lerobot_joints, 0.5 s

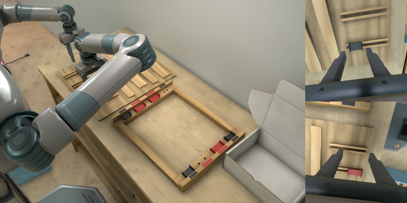R joints 105 -1 -105 106 -79 72 13, 445 123 123, 0 -1 -100, -100 -1 0, 71. L joints 89 72 -92 114 -91 88 -47, 508 440 99, -1 -1 -100, -100 -2 1, 56. Torso joints 723. Base. Camera 81 -837 1033, 40 57 -72, 79 -62 -5
{"right_j1.pos": 105.3, "right_j2.pos": -1.5, "right_j3.pos": -104.8, "right_j4.pos": 105.8, "right_j5.pos": -78.7, "right_j6.pos": 72.0, "right_j7.pos": 12.7, "right_grip.pos": 55, "left_j1.pos": 89.2, "left_j2.pos": 72.3, "left_j3.pos": -92.0, "left_j4.pos": 113.7, "left_j5.pos": -91.0, "left_j6.pos": 87.6, "left_j7.pos": -47.4, "left_grip.pos": 44, "t1.pos": 723.4, "forward.pos": 0.0, "left.pos": 0.0, "turn_left.pos": 0.0}

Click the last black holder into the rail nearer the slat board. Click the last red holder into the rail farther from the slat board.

{"right_j1.pos": 102.4, "right_j2.pos": -16.1, "right_j3.pos": -103.9, "right_j4.pos": 89.7, "right_j5.pos": -77.8, "right_j6.pos": 73.1, "right_j7.pos": 11.8, "right_grip.pos": 55, "left_j1.pos": 89.2, "left_j2.pos": 72.2, "left_j3.pos": -92.0, "left_j4.pos": 113.8, "left_j5.pos": -91.2, "left_j6.pos": 87.6, "left_j7.pos": -47.1, "left_grip.pos": 44, "t1.pos": 723.4, "forward.pos": 0.1, "left.pos": -0.1, "turn_left.pos": 0.0}
